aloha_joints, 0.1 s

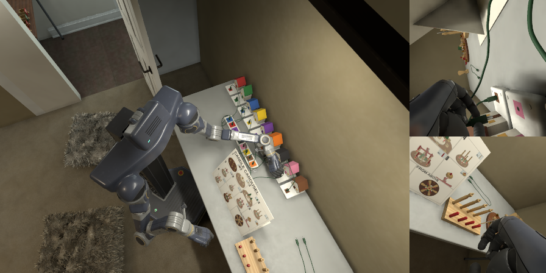R joints 53 32 -56 130 25 -103 -13, 422 -215 262, 17 -30 -94, 86 51 -1, 11, tips 18 28 106, 17 66 108, 6 43 74, -10 40 66, -21 39 60. L joints 53 33 -35 57 81 -56 -146, 625 370 91, 82 15 -55, -20 98 -3, 1, tips 17 -34 107, 18 -56 109, 7 -44 65, -10 -42 58, -21 -41 53. Torso joints 617. Base. Camera 525 -279 1607, -26 37 -89, 85 52 -3
[0.917, 0.573, -0.605, 0.995, 1.418, -0.984, -2.545, 0.01, 0.017, -0.034, 0.107, 0.018, -0.056, 0.109, 0.007, -0.044, 0.065, -0.010, -0.042, 0.058, -0.021, -0.041, 0.053, 0.921, 0.557, -0.976, 2.276, 0.429, -1.795, -0.222, 0.12, 0.018, 0.028, 0.106, 0.017, 0.066, 0.108, 0.006, 0.043, 0.074, -0.010, 0.040, 0.066, -0.021, 0.039, 0.060, 0.617, 0.000, 0.000, 0.000]

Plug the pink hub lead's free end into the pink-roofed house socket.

[0.877, 0.572, -0.578, 0.888, 1.470, -0.958, -2.661, 0.00, 0.018, -0.039, 0.105, 0.020, -0.052, 0.107, 0.007, -0.044, 0.065, -0.010, -0.042, 0.058, -0.021, -0.041, 0.052, 0.920, 0.557, -0.976, 2.276, 0.429, -1.795, -0.222, 0.11, 0.018, 0.029, 0.106, 0.017, 0.065, 0.108, 0.006, 0.044, 0.074, -0.010, 0.040, 0.066, -0.021, 0.039, 0.060, 0.617, 0.000, 0.000, 0.000]
